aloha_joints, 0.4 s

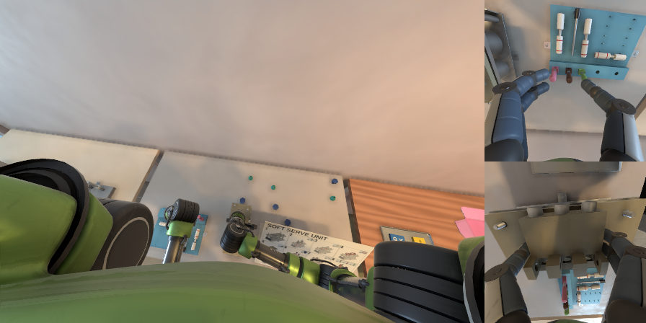R joints -76 -15 112 -38 -86 -106, 218 52 130, -1 -1 -100, -100 -1 1, 101, tips 0 -59 145, 12 59 147, -12 59 146. L joints 2 -43 137 -40 -92 -94, 198 295 188, 0 0 -100, 0 100 0, 48, tips 0 33 145, 12 -32 146, -12 -32 147. Torso joints 788. Base. Camera 97 12 972, 50 8 -86, 16 -99 0
[0.036, -0.746, 2.394, -0.695, -1.605, -1.646, 0.38, 0.000, 0.033, 0.145, 0.012, -0.032, 0.146, -0.012, -0.032, 0.147, -1.322, -0.265, 1.951, -0.667, -1.506, -1.846, 0.80, 0.000, -0.059, 0.145, 0.012, 0.059, 0.147, -0.012, 0.059, 0.146, 0.788, 0.000, 0.000, 0.000]

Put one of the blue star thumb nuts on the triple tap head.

[0.036, -0.746, 2.395, -0.695, -1.606, -1.646, 0.38, 0.000, 0.033, 0.145, 0.012, -0.032, 0.146, -0.012, -0.032, 0.147, -1.322, -0.265, 1.952, -0.666, -1.507, -1.846, 0.91, 0.000, -0.067, 0.145, 0.012, 0.064, 0.147, -0.012, 0.066, 0.146, 0.788, 0.000, 0.000, 0.000]
